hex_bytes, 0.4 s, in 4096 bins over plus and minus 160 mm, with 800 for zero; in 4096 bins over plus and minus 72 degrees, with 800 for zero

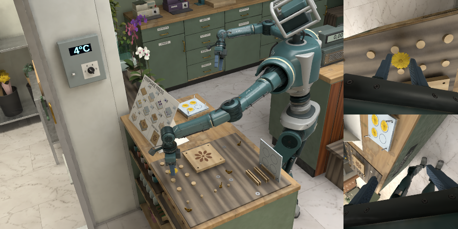R 216 964 2029, -18 82 -55, 30 57 76, 110. L -90 1105 1242, 3 100 2, 2 -2 100, 39. Base. Camera 2034, -5 54 84, 100 9 0

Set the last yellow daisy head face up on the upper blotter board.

8008008008008008000006D0C264AC7B879A7FDAB5800800800
